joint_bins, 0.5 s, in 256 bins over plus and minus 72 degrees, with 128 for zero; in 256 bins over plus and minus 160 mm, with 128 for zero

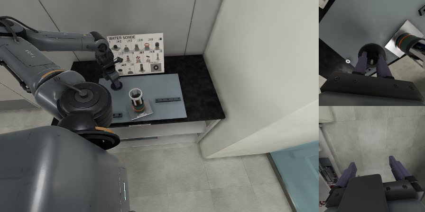R joints 4 1 7 96 1 -100 -8, 455 -300 837, 0 0 -100, 0 -100 0, 94. L joints 75 138 -107 110 -61 1 -86, 13 647 972, 0 1 -100, 54 -84 -1, 29. Torso joints 505. Base. Head 78 60. Camera 174 65 1622, 10 49 -87, 98 -21 0

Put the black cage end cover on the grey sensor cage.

128 128 128 128 128 128 128 255 116 128 158 157 114 134 164 0 127 128 128 128 128 128
